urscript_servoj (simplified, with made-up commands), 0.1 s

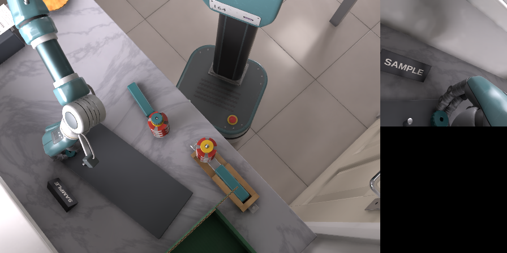R joints 108 48 -124 104 -120 77 -68, 574 -256 25, -1 1 -100, 67 -74 -1, 20, tips 15 29 124, 24 64 125, 6 64 125, -10 40 60, -21 40 54. Torso joints 635. Camera 609 119 981, -23 -11 -97, -40 92 -1
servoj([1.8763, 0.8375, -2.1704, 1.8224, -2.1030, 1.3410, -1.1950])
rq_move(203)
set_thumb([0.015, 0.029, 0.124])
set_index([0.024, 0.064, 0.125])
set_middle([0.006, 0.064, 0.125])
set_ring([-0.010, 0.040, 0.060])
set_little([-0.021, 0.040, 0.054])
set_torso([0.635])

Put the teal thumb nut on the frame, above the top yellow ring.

servoj([1.9109, 0.8493, -2.1456, 1.8562, -2.0817, 1.3649, -1.1903])
rq_move(243)
set_thumb([0.015, 0.035, 0.123])
set_index([0.023, 0.060, 0.124])
set_middle([0.006, 0.061, 0.124])
set_ring([-0.010, 0.041, 0.057])
set_little([-0.021, 0.041, 0.052])
